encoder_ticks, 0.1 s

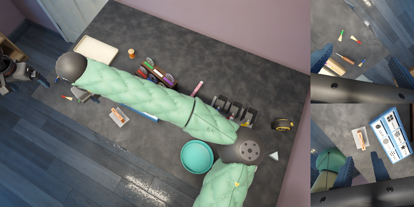R joints 106 34 -88 98 -78 102 28, 779 -101 233, 2 -7 -100, 59 -80 7, 34. L joints 111 36 -96 88 107 -97 52, 843 165 247, 0 0 -100, 0 100 0, 110. Torso joints 595. Camera 479 -299 885, 36 0 -93, -9 -100 -3
3255,2438,1047,3159,1155,3210,2366,34,3316,2461,951,3053,3262,949,2641,110,595

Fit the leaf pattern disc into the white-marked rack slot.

3251,2410,970,3105,1174,3211,2307,34,3316,2461,951,3054,3261,950,2641,110,596
